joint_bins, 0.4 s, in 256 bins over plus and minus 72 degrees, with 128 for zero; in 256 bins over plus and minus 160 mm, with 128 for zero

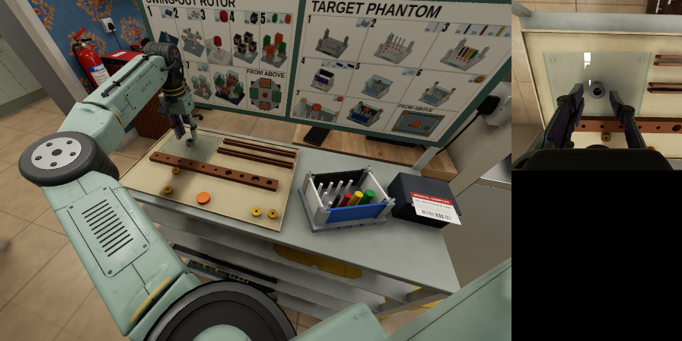R joints -31 102 87 66 -100 -98 3, 853 -30 925, 0 0 -100, -63 -77 0, 44. Torso joints 617. Base. Head -23 47. Camera 229 -31 1347, 63 -27 -73, -39 -92 0

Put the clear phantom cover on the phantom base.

128 126 128 129 129 129 127 94 128 128 128 128 128 128
